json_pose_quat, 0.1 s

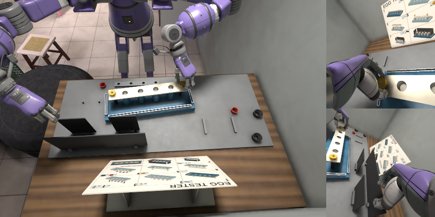R 649 -243 234, 0 0 -100, 53 85 0, 38, tips 15 20 124, 24 73 126, 6 74 125, -10 40 66. L 467 256 142, 0 -1 -100, -77 -63 0, 35, tips 15 -22 125, 24 -72 125, 7 -71 125, -10 -40 66. Base. Camera 966 133 797, -49 4 -87, 6 100 1
{"right": {"position": [0.649, -0.243, 0.234], "rotation": [0.001, 0.275, 0.961, 0.002], "gripper": 0.038, "thumb": [0.015, 0.020, 0.124], "index": [0.024, 0.073, 0.126], "middle": [0.006, 0.074, 0.125], "ring": [-0.010, 0.040, 0.066]}, "left": {"position": [0.467, 0.256, 0.142], "rotation": [0.004, 0.903, -0.429, 0.004], "gripper": 0.035, "thumb": [0.015, -0.022, 0.125], "index": [0.024, -0.072, 0.125], "middle": [0.007, -0.071, 0.125], "ring": [-0.010, -0.040, 0.066]}, "base": [0.000, 0.000, 0.000]}

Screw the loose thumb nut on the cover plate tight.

{"right": {"gripper": 0.039, "thumb": [0.014, 0.020, 0.125], "index": [0.024, 0.074, 0.125]}, "left": {"position": [0.467, 0.257, 0.143], "rotation": [-0.001, 0.977, -0.215, 0.000]}}
